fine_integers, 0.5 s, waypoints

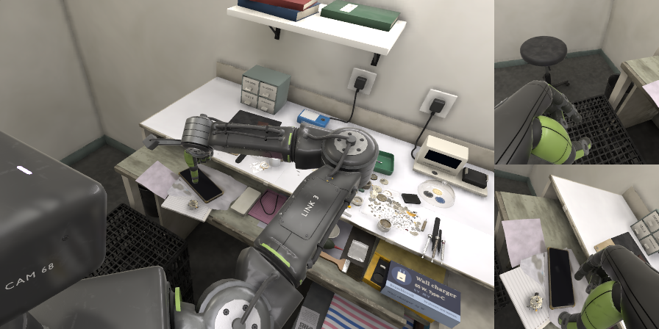R 494 -216 978, 0 0 -100, 100 -8 0, 32, tips 15 14 125, 15 79 126, 7 44 74, -10 40 66, -22 39 60. L 433 68 885, 39 -50 -77, -73 -68 7, 13, tips 15 -27 124, 16 -67 125, 6 -43 74, -10 -40 66, -21 -39 60. Camera -110 -171 1544, 71 -23 -67, -25 -97 7
49382,-21638,97758,-23077,-21307,30,3222,1489,1428,12467,1510,7939,12567,662,4360,7369,-988,3985,6592,-2152,3929,5967,43297,6798,88523,24695,-10416,8378,1258,1514,-2735,12412,1551,-6676,12534,604,-4310,7431,-953,-4024,6578,-2131,-3893,5973

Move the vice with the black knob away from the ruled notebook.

49542,-20809,86980,-22963,-21425,115,3253,1489,1433,12471,1511,7881,12566,659,4357,7350,-991,3976,6588,-2106,3917,5911,43281,6757,88502,24702,-10423,8369,1252,1525,-2723,12412,1539,-6650,12528,597,-4324,7455,-953,-4025,6580,-2112,-3894,5985
